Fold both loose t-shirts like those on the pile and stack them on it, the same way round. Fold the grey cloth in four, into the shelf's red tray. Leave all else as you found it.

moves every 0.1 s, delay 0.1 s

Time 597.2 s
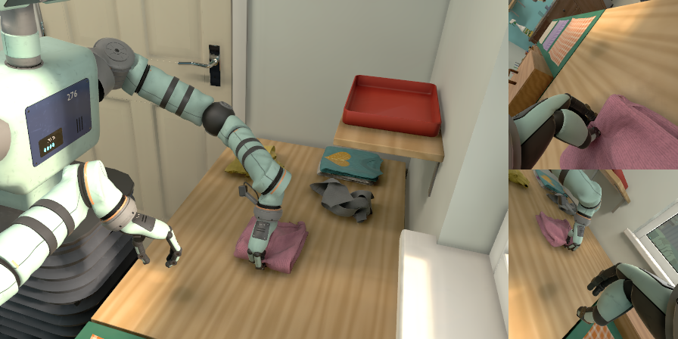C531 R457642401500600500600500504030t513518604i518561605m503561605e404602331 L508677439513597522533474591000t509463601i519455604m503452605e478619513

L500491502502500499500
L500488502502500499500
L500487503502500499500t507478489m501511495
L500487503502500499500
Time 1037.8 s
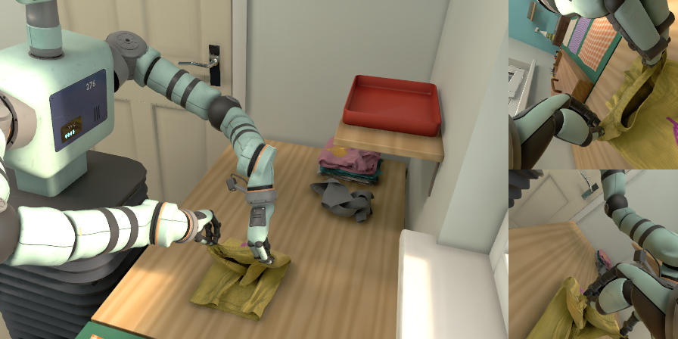C531 R479654425526595517543472586000t510539602i518544605m504545605e419583349 L510655416535594507522484596000t514465603i517452605m503455605e483612506

R494519487503500499500 L494518487502500497500
R494520490503500499500 L494519489502500498500
R494521492503500499500 L495519492502500498500
R495522494503501499500e506510504 L496520494502499497500
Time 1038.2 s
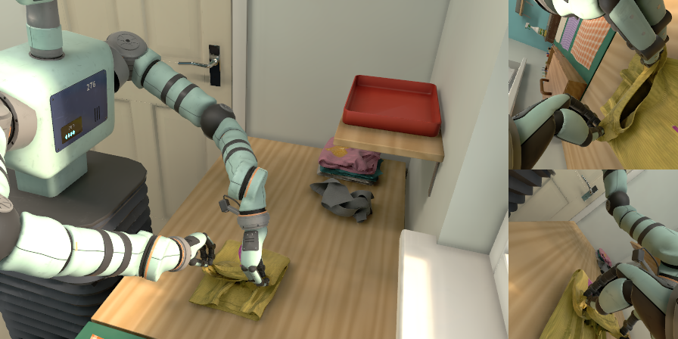C531 R477664419528593523543467584000t510539602i518544605m504545605e419582349 L508664410538592511521480596000t514465603i517452605m503455605e479614498

R497523496503501499500e507514505 L497521496502499497500
R498520498502500499500 L497518499502500497500
R498510501 L498510501
R499501502 L499501501
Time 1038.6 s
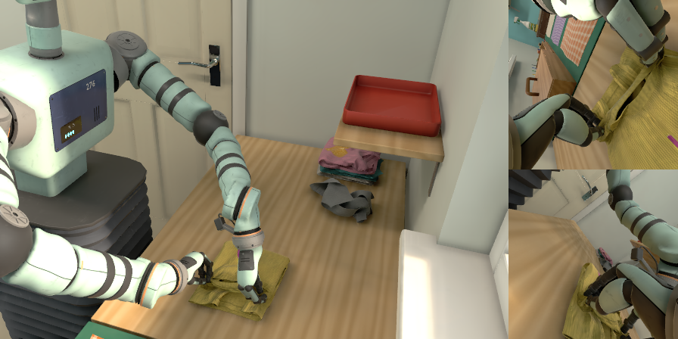C531 R476673417529592526543463582000t510539602i518544605m504545605e421587350 L507673408541590514520476595000t514465603i517452605m503455605e475617493

hold
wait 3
R500499502
R500498503
R500498503
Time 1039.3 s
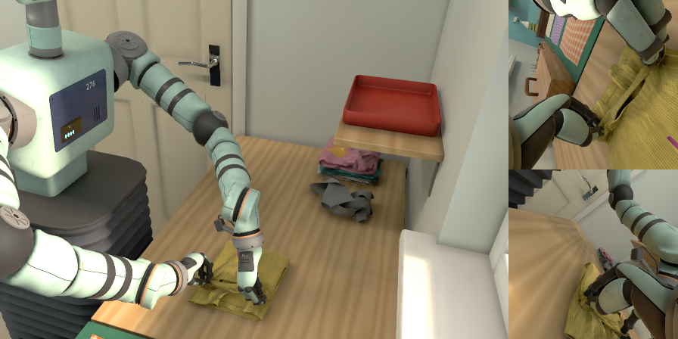C531 R476673417529592526543463582000t510539602i518544605m504545605e421588350 L507673408541590514520476595000t514465603i517452605m503455605e475617493

hold
hold
R498499499 L499499499
R498499498 L498499497
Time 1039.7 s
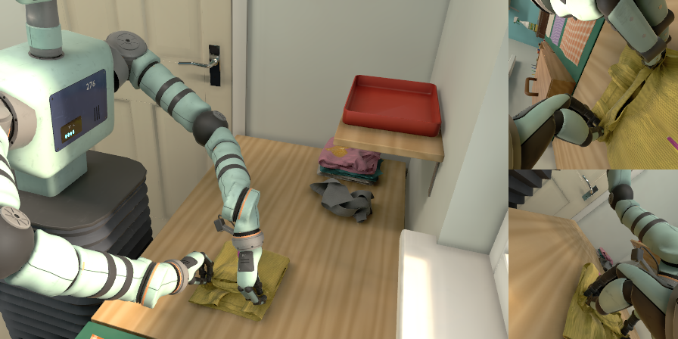C531 R476673418529592526543463582000t510539602i518544605m504545605e421588350 L507673408541590514520476595000t514465603i517452605m503455605e475617493

R498499497 L498498497
R498499497m500498499 L498498498
Rt503501500i500497499m500499499 L498499499t500487495i500511496m501503498
R499499500t503496502i500502500m500502500 L498499500499500500500t499498499i500504498m501499499
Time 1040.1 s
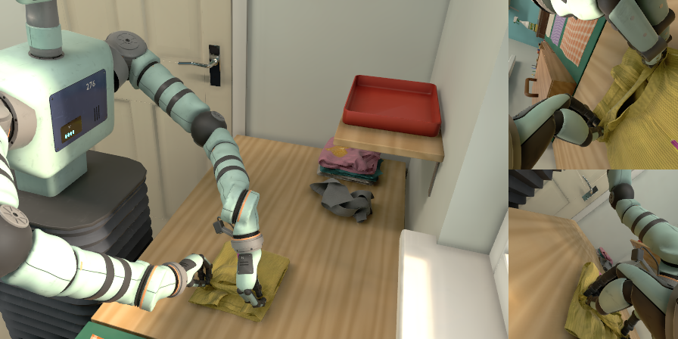C531 R476673416530592526543463582000t510539602i518544605m504545605e421587350 L507673406541590514520476595000t514465603i517452605m503455605e474617491

R498499500t503490502i500507500m500506500 L499498500498500501500t498506501i500498500m500495501
Rt503491502i500504500m500503500 Lt498507501
R499499500t502488501i500508500m500507500 L499498501498500500500t498511501i500494500m500492501
R499499499t500495501i500503501m500503501 L498498500498500500500t499507501i500497500m500497500
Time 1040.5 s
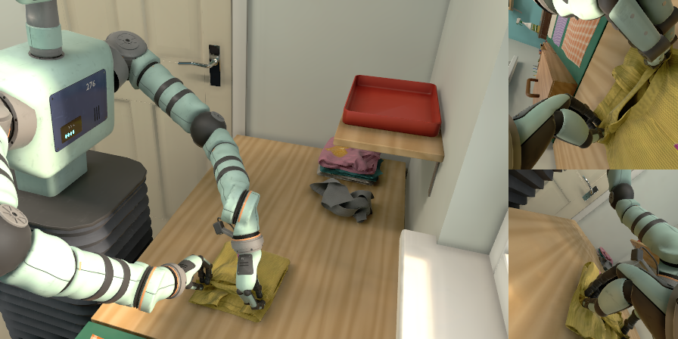C531 R475673416529592526543463582004t512531604i518548605m504549605e420587350 L506673406541590513520478595005t513469604i518451605m503451605e473617491

R498498497t500495500i500505500m500506500 L497498497497499501500t500505500i500495500m500496500
R497497494498500501500i500502500m500503500 L497497494495498501500
R496497493497500502500t500497500i500504500m500504500 L496497493494498501500t500502500i500497500m500497500
R496497493497500502500t500498500i500502500m500502500 L496497493494499501500t500502500i500498500
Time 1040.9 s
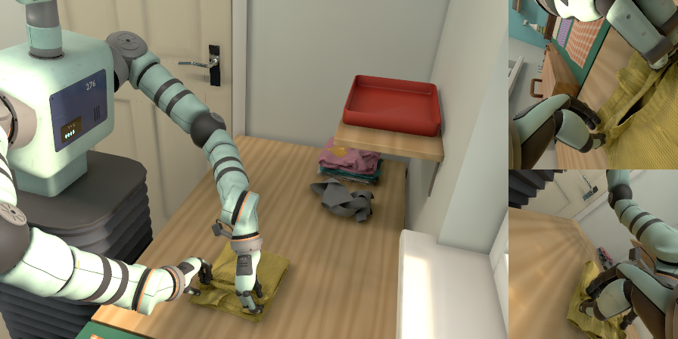C531 R475673413529592525543464583016t513525605i518553605m504554605e420585350 L506673404540591509519483597017t513476604i518446605m503446605e473618491

R496497492497500501500t500497500i500503500m500503500 L496497493494499501500t500503500i500497500m500497500
R496496493497501501500 L496496493494498501500
R496490496497503503500t500496500i500504500m500504500 L498491496495498502500t500503500i500497500m500497500
R497484499497506505500t500498500i500502500m500502500 L499486499496498504500
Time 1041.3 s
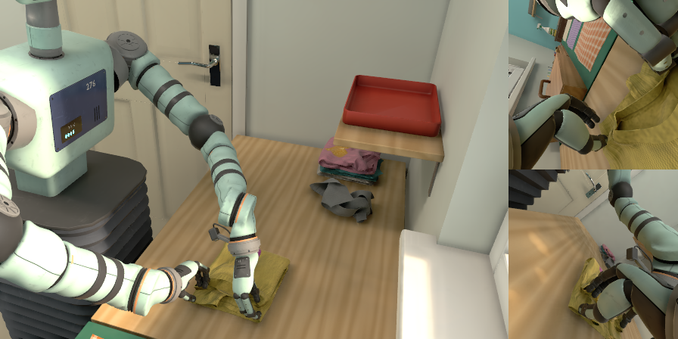C531 R473673409527594521544469584022t513522605i518557605m504557605e419582349 L504672400538593501516492598023t513479604i518443605m503443605e472619491

R498481501497507506500t500496500i500504500m500504500 L499483501497497505500t500504500i500497500m500496500
R497481502496506506500t500498500i500502500m500502500 L499483502498497505500t500503500m500497500
R497482502496506506500t500496500i500504500m500504500 L500482501498497505500t500504500i500496500m500496500
R497483502497506505500 L500484501498497505500
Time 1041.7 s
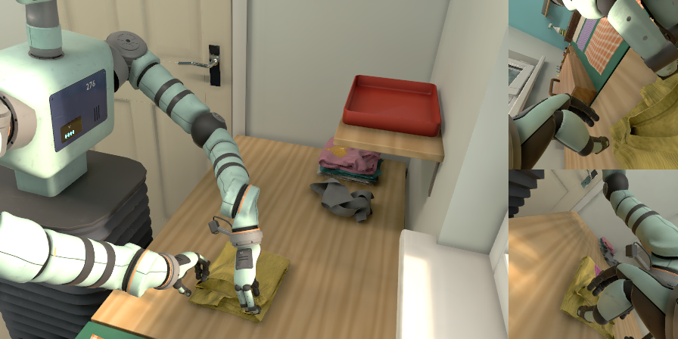C531 R472665408520597513554477581029t513519605i518560605m504561605e413578346 L504666399532595498513497599030t512482604i518440605m503439605e474618492

R498489502498504503500t500497500 L499490501
L499495501
hold
hold
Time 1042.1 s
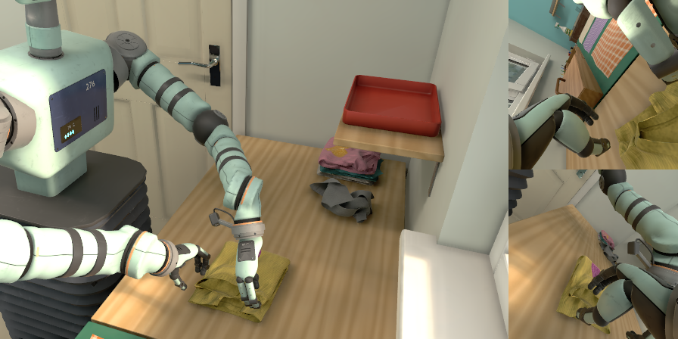C531 R472661408516598509560483578034t512516605i518563605m504563605e408580344 L504662399527596498510500599035t512484604i518437605m503437605e475616493

R499498502
hold
hold
L499498502
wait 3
R499498503500506501500 L499498502499499501500
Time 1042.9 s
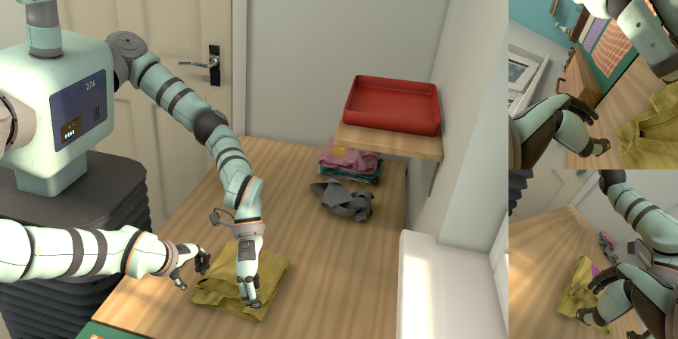C531 R472661408516598509560483578035t512516605i518563605m504563605e408580344 L504662399527596498510500599035t512484604i518437605m503437605e475616493

R499497503500513502500t500499500i500501500m500501500 L500497502t500501500m500499500
R500496501500516502500 L500496502500500502500
R501496501501517501500 Li500499500
R501496502501517501500 L500497502500500502500
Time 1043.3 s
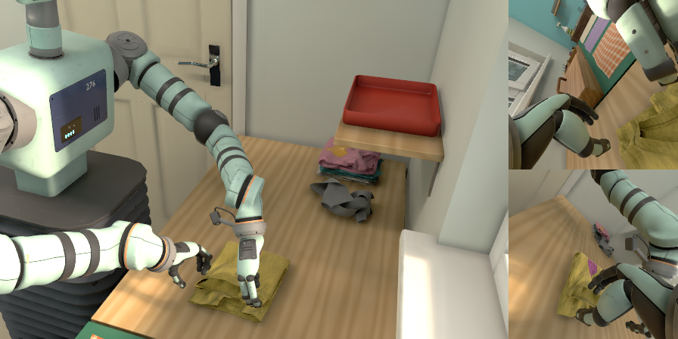C531 R472660408515599507572485568036t512515605i518564605m504564605e403589342 L504662399525597497510500600036t512485604i518437605m503436605e475616493

R500496502500516502500i500501500 L500496502500500502500t500501500
R500496502500516502500 L500496502500500502500
R501496502500516502500t500499500m500501500 L500497502501500502500i500499500m500499500
R501496502500516502500 L500497502501500502500
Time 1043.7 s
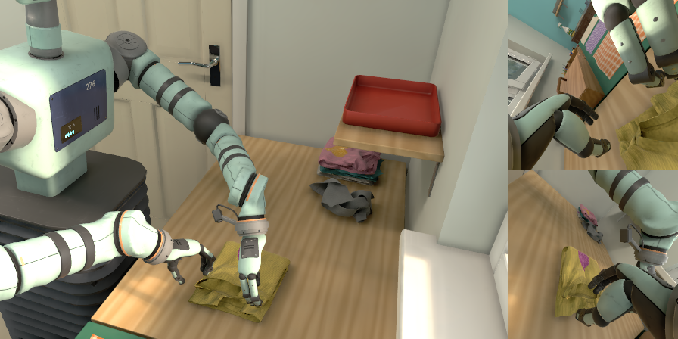C531 R472659409513599504587486547037t512515605i518564605m504564605e400596342 L504661399522597497510500600037t512485604i518436605m503436605e475616493

R501496502501516501500 L500496502500500502500t501501500
R501496502501515501500
R500496502500515502500t500499500i500501500m500501500 L500497503500500502500i500499500m500499500
R500496503500516502500 L500497503t500501500
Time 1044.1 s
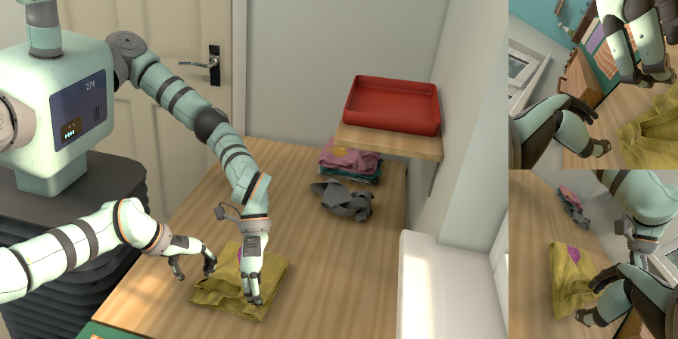C531 R473658409511599502596488524038t512514604i518565605m504565605e401602344 L505660400520598498510500600038t513486604i518435605m503435605e475615492

R500497503500516502500 L500497502500500502500
R501498502501516501500 L500498502
R501499502502516500500 L500499502500501502500
R501500502502515500500 L500499503500501502500
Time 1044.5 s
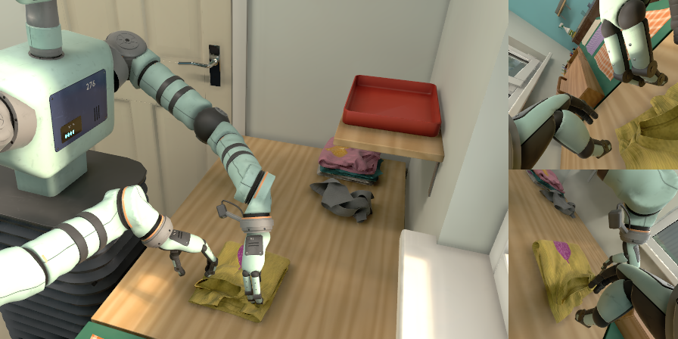C531 R473657409509600501600491499039t512513604i518565605m504566605e405607347 L505660400517599498510500600040t513487604i518434605m503434605e475614492

R501500502502515500500 L499499503500501502500
R501500503502516500500 L500500503
R501501503503516500500 L500500503500500501500
R501501503503516499500 L499500503500500502500
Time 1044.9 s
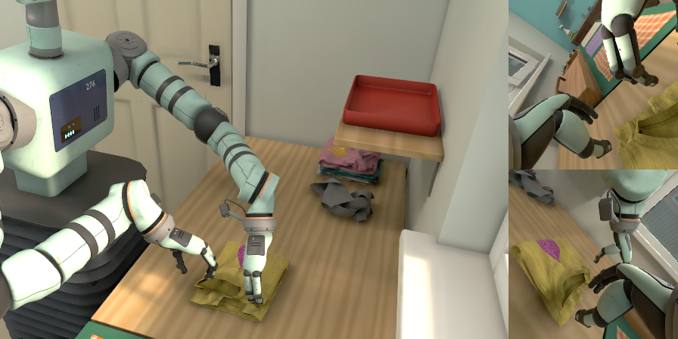C531 R474658410509600503596492475039t512513604i518565605m504566605e408613351 L505661401514599498511500599040t513487604i518434605m503434605e475614491

R500500503502516499500 L500500503500501502500
R501499502502515500500e509511511 L500499503500501502500
R501500503503515500500 L500499502501501502500
R501500503503516500500 L500500502501501502500
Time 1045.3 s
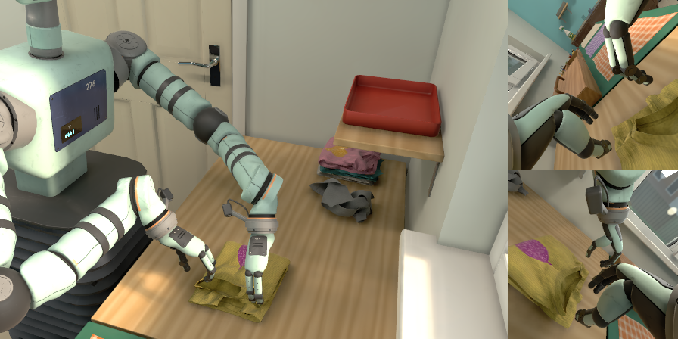C531 R475659410511599505588493452039t512513604i518565605m504566605e411619355 L505661401511599498512500599040t513487604i518434605m503434605e475614491

R500500502502516500500 L499500503500500502500
R501500502502516500500 L499499503
R501500503502515499500e508511513 L500500503500501501500
R500502503502515499500 L500500503500501502500
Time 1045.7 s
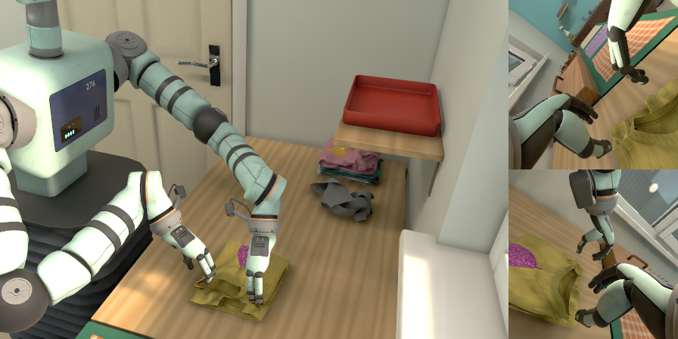C531 R475660411512599507573496432039t512513604i518565605m504566605e414625361 L506662402508600499513500599040t513487604i518434605m503434605e475614490

R500503503502514498500 L499500503
R500503503502513497500e497521519 L499501503500500501500
R499503503501514497500e492528525 L499501503
R499503504501514497500e490530530 L499501503500500501500
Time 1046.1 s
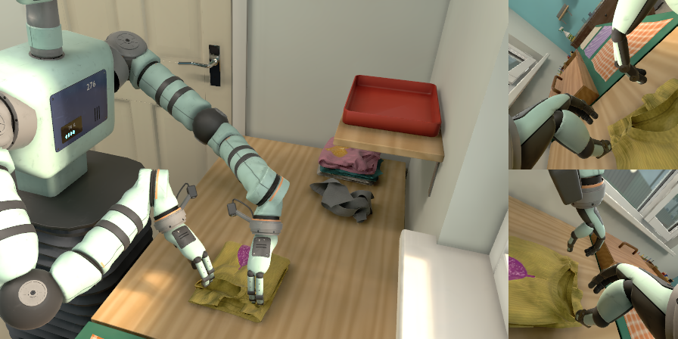C531 R476661412516598507556497417040t512513604i518565605m504566605e414633368 L506663403506600499513500599040t513487604i518434605m503434605e475614490

R500503504501514497500e488531534 L499501503
R500503503502514497500e487530537 L499501503500500501500
R499503503502513497500 L500501503
R499504503501513498500 L500501503500500501500
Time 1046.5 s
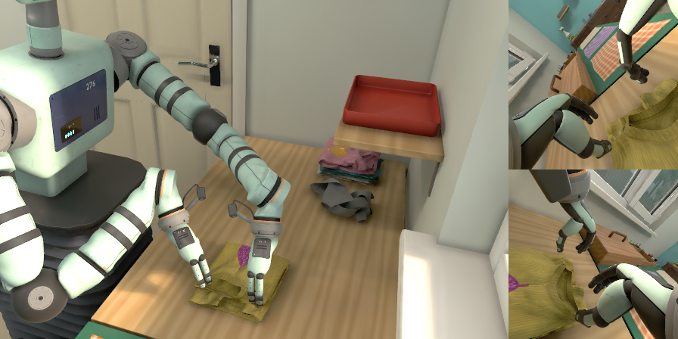C531 R476663413521597506537498407040t512513604i518565605m504566605e408647383 L506664403504600499513500599040t513487604i518434605m503434605e474614490

R499503503501514497500 L499501503
R499503503501514497500 L499501503500500501500
R500503503501513497500 L499501503
R500502502500508498500 L499500502500500501500
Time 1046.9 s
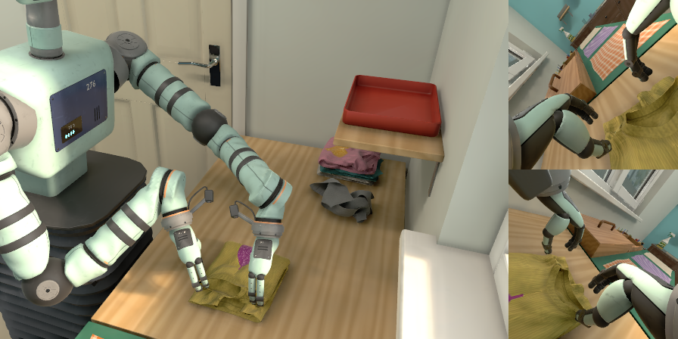C531 R476665414526597504516500401040t512513604i518565605m504566605e404654399 L506666404503600499514500599040t513487604i518434605m503434605e474615490

hold
R499498500500500500500
hold
hold
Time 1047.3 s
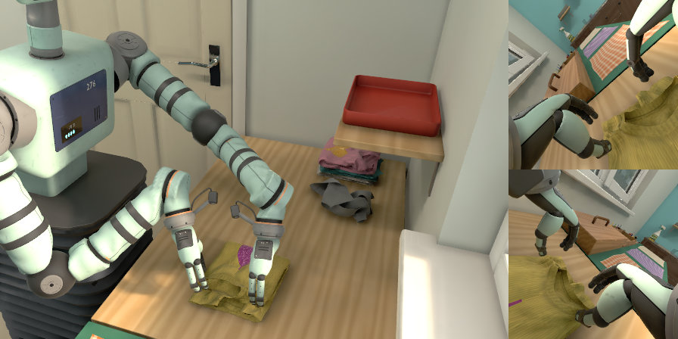C531 R477666414527596502509500400040t512513604i518565605m504566605e403655403 L506666404501600499514500599040t513487604i518434605m503434605e474615490

hold
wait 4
R500505501 L498504502
R500511502e498499496 L497510504
R501512502e497500499 L497512504
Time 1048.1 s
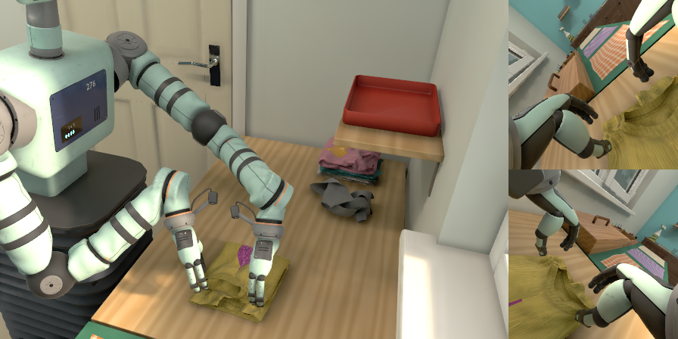C531 R477667414527596503509500400040t512513604i518565605m504566605e403655402 L506667404502600499514501599040t513487604i518434605m503434605e474615490

R501511502e498500499 L497511504
R500509501e499501498 L497509503
R499507501e499501498 L498507501
R499506501e499500499 L499505501
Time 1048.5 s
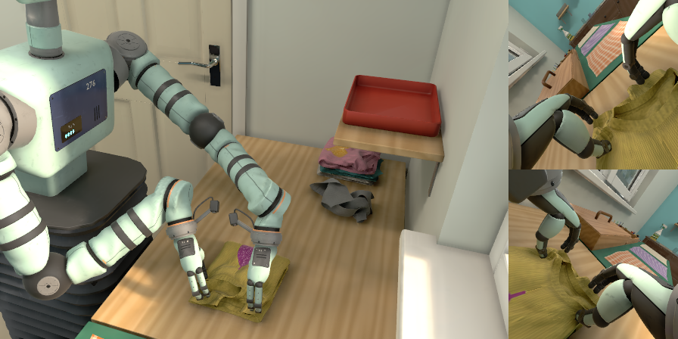C531 R477673414527596502509500400040t512513604i518565605m504566605e402655402 L505673406502600499514500599040t513487604i518434605m503434605e473618490

R499505501e499500500 L499504501
R499505501e499500500 L499505501
R499505501e499500500 L499505501
Rt501499500
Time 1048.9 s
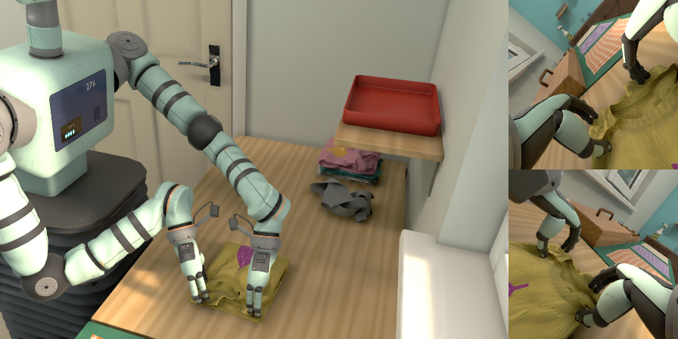C531 R477676415527596503509500400040t512513604i518565605m504566605e400656402 L505676406501600499514500599040t513487604i518434605m503434605e471618489

L499502502
hold
Rt500502500i500498500m499498501 Lt500497501i500503500m500503500
Rt500505500i500497500m499500501 Lt501492499i500505499m500503499
Rt501513498i499492499m500497500e499501503 Lt501484498i500510499m500506499
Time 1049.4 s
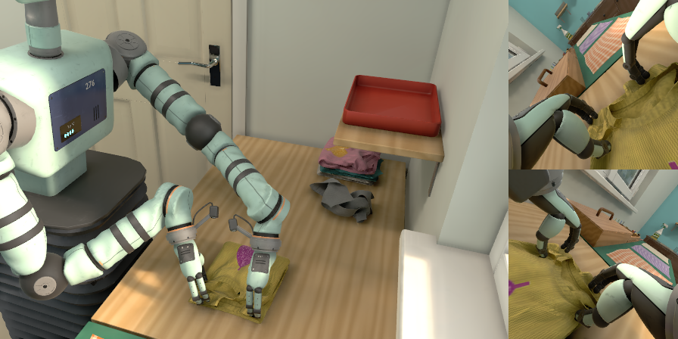C531 R477676414528596502510500400040t513513604i518565605m504566605e400656402 L505676406502600500514500599039t512487604i518435605m503434605e471618488

R500502500t501521496i499487498m500494499 Lt502479495i499513497m500507498
R500502500m500493499 Lt501484497i500509499
Rt500508498i500494499 L499501500t501493499i500504500m500504500
Rt500500501m500496501 Lt500501501i500500501
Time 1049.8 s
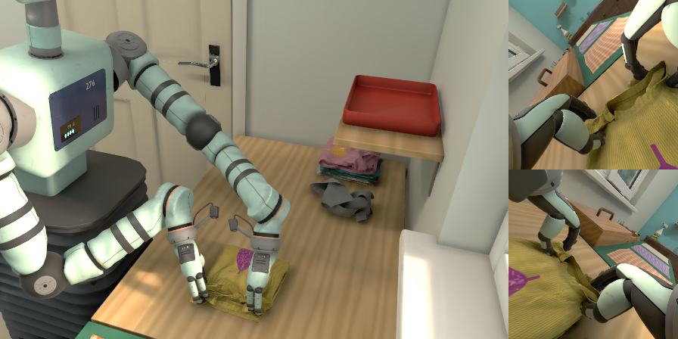C531 R477677414527596502509499400016t514529602i517555604m504561604e400656403 L505676406502600500514500599015t513471602i517446603m503442604e471618488

Rt499496501i500500501 Lt500503502i500499501
Rt499496501i500501500 Lt500503501
Rt499494502i500503501m499500501e499501503 Lt500506502i500497501m500499501
Rt499491502i500506501m499502501 Lt500509502i500495501m500497501
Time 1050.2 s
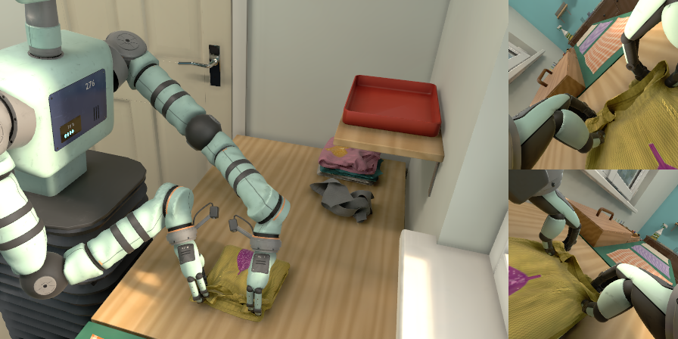C531 R477676414528596502509499400015t514528603i517554604m504558604e400656403 L505676405502600499514500599015t513472603i518446605m503443604e471618488

Rt499490502i500506501 Lt500510502i500494501m500496501
Rt499491501m500503501 Lt500510502i500495500m500497500
Rt499492501 Lt500511502i500496500
Rt499493501m500503502 Lt500511501i500497500
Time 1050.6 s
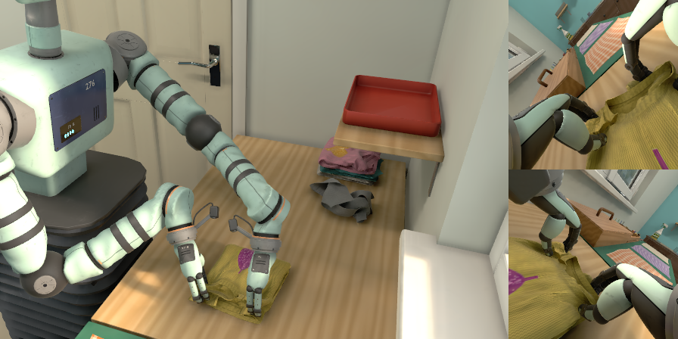C531 R477676414528596502509500400026t513521604i517560605m504559604e399656404 L505676405502600499514500599024t513477604i518440605m503440605e471618488

Rt499494501m499504502 Lt500511501
Rt500502500i500499500m500502501 Lt500501500i500501500
Rt500509498i500495499m500499500 Lt501492499i500505499m500502499
Rt501515496i500492498m500498499 Lt501484497i500510498m500505499
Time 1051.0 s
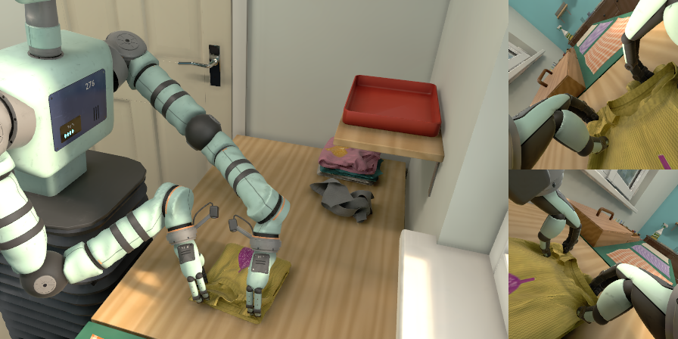C531 R477676414528596502509500400028t513519605i517560605m504559604e399656404 L505676405502600499514500599028t512480604i518439605m503439605e471618488

Rt501516496i500491498m500497499 Lt502478494i500513497m500507498
Rt501513496i500492498m500496499
Rt501512496i500492498m500495500 Lt502487496i500508498m500505499
Rt500510497i500493498m500495500e499501503 Lt501493498
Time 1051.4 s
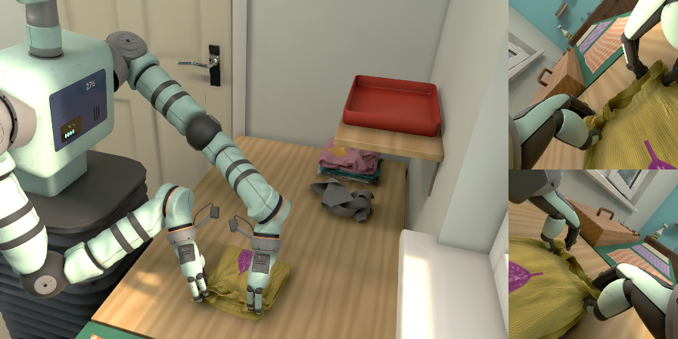C531 R477677414528596502509500400008t514533601i517551603m504556603e399657404 L505676406502600499514500599005t513465601i518448604m503446603e471618488

Rt500509497i500493498m500495500 Lt501491497i499508498m500504500
Rt500509497i500492498 Lt501490496i499508497m500504499
Rt500510496i499491497m500496499 Lt501491497i499508498
Ri499490497m500496500 Lt502489496i500510497m501505499
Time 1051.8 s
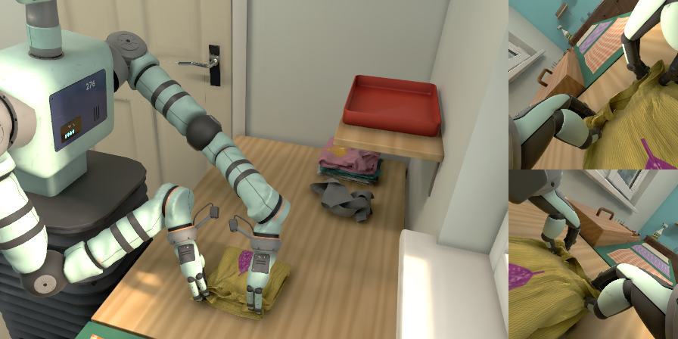C531 R477677414528596502509500400004t514535601i518551604m504553603e399657405 L505676406502600499514500599004t513465601i517449604m503447604e471618488

Rt500511496m500495500e499500503 Lt502488495
Lt502487495i500510497m500505499
Rt501512495i500489496m500495499 Li499511496m500506498
Rt501513495
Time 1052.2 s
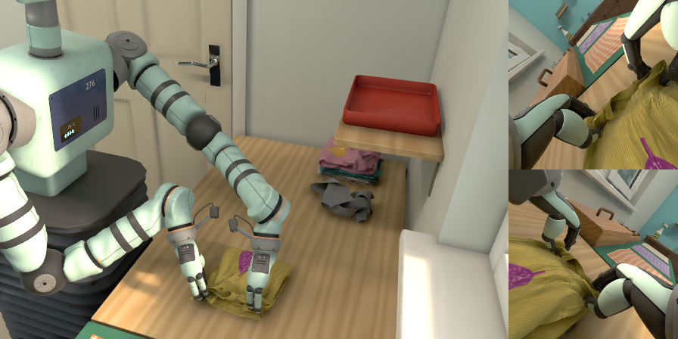C531 R477677414528596502509500400003t514535602i517551604m504551604e398657406 L505676406502600499514501599003t513464602i517450604m504449604e471618488

Lt502486494
Rm500495499 Li500512496m500506498
Ri499488496
hold
Lt502485494
Rt501514494i500487495m500494498
hold
Li498512495m501507497
hold
L499501501
hold
Lt502484493
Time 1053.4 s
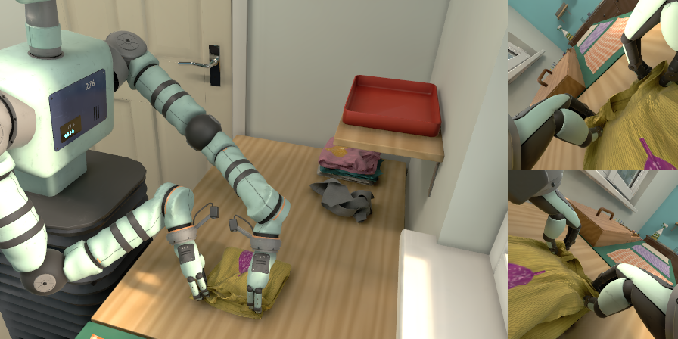C531 R477676414528596502509500400003t514535602i517550605m504551604e398657406 L505676406502600499514501599002t513464603i517450605m504449605e471618488

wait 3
R500495501 L500495502500499500500
R500489502499499501500 L500489502
R500486502 L500486503499499499500
R499485502499499500500 L500484504
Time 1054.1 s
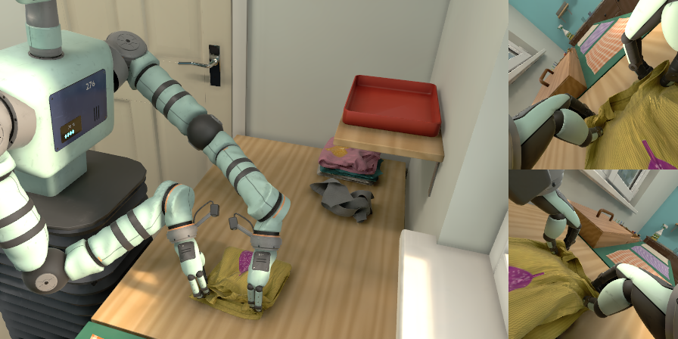C531 R477675415527596502510499401003t514535602i517550605m504550604e399657408 L505674406502600499513500599002t513464603i517450605m504449605e472618490

R499485503499499500500e502500511 L499484503498500500500
R499485502498499500500e503500513 L499484502498500500500
R500485502e504499511 L500485503
R500486502499499500500e504499509 L500486503499499499500
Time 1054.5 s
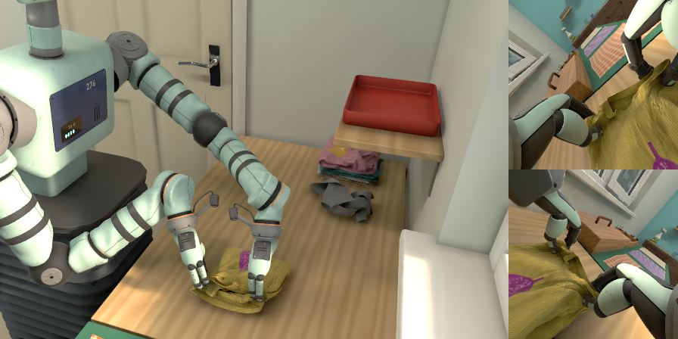C531 R477668415527596501512498401002t514535602i517550605m504550604e400657413 L505668406502600497512503599002t513464603i517450605m504449605e475618494

R499491501 L499491502
hold
hold
L499499500
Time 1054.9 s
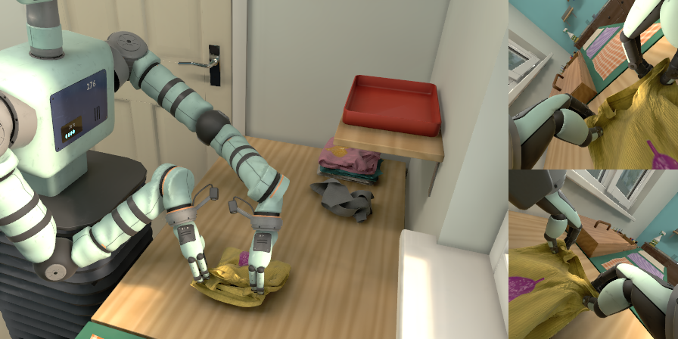C531 R478665416526596500513497401002t514535602i517550605m504550604e400657415 L506665407503600496511503599002t513464603i517450605m504450605e476618496

hold
hold
R505489506498496501500 L504489506499498500500
R510480510497493502500e518493500 L510480512498496499500
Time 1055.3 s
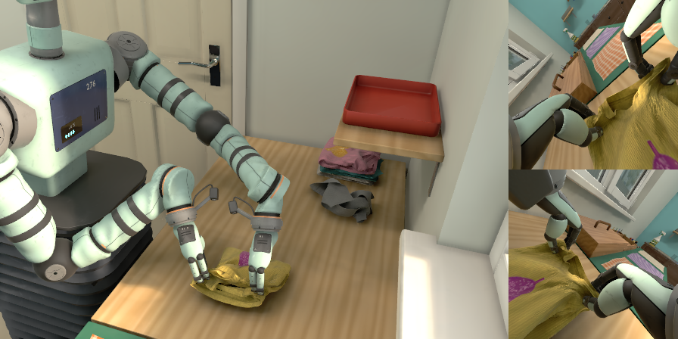C531 R478665416526596500513497401002t514535602i517550605m504550604e400657415 L506665407503600496511503599002t513464603i517450605m504450605e476618496

R511478512497492502500e521492497 L511478514497496499500
R511479512498492501500e520492498 L511479513497496499500
R511479511498492501500e520492500 L511479513498495499500
R510478510497492502500e520491500 L510478513498495499500
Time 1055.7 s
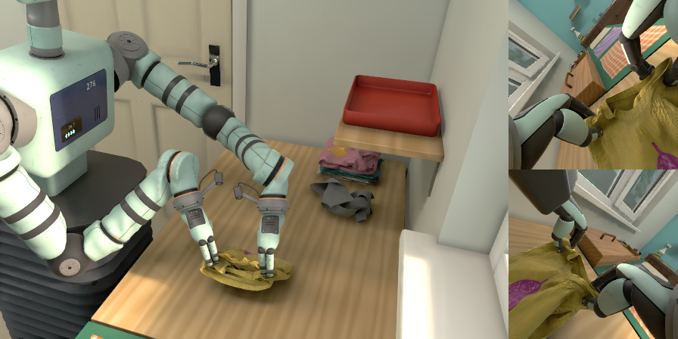C531 R482656420524597499524493403002t515535602i517550605m504550604e408654416 L511656412505600493505507600002t513464603i517450605m504450605e480617503

R508479509497492501500e518491499 L509479512498496499500
R507480508498493500500 L509479511498496499500
R507480507498493500500 L509480511498496499500
R507480508497492500500 L508480511498496499500
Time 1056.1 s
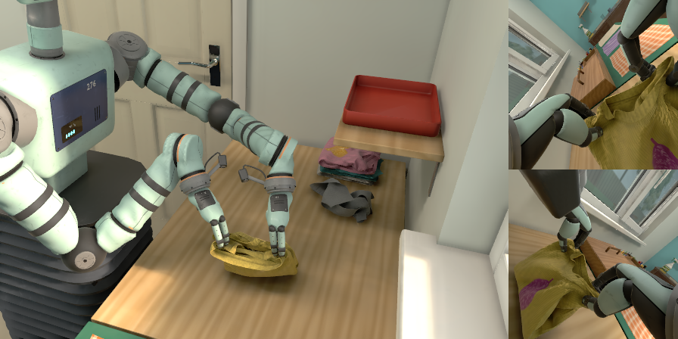C531 R487648424522597498536490407002t515535602i517550605m504549604e415650417 L516647417507599490498510599002t512464603i517450605m504449605e483615510

R507480507497493500500 L508480511498496499500
R507480507497493501500 L508481511498496499500
R506482507498491500500 L507482512498494499500
R505483506498490500500 L507483513498492499500
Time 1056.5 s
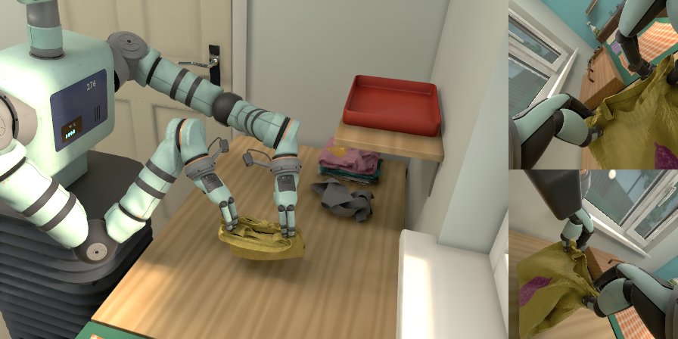C531 R490639428522598496546486412002t516535602i517551605m504549604e421647419 L520639422509599487492513599002t512464603i517450605m504449605e485613515

R505484505498490500500 L506484513498491499500
R505484506498490500500 L506484513499491499500
R505484506498490500500 L506484513499491499500
R505484506498490500500 L506484513499491499500i500513495
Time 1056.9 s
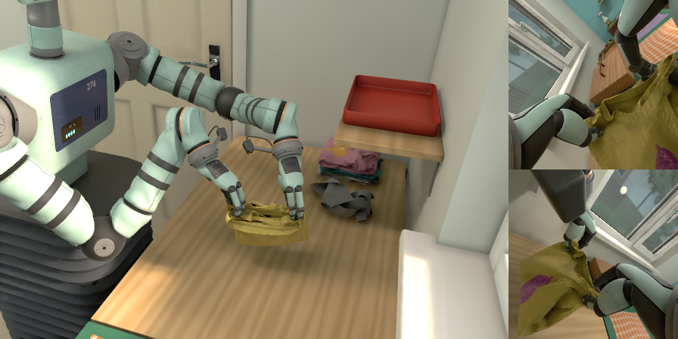C531 R493633430522598496559484421002t516535602i517551605m504549604e425644418 L523632428513598486479516597002t512464603i517450605m504449605e487611522

R504487505498489500500e511491484 L503487514498490499500
R502490503497489499500e509492480 L500490515497489500500e501499516
R501491503497489499500e507493480 L499492515497488500500
R501491503497488499500 L500492515497488500500
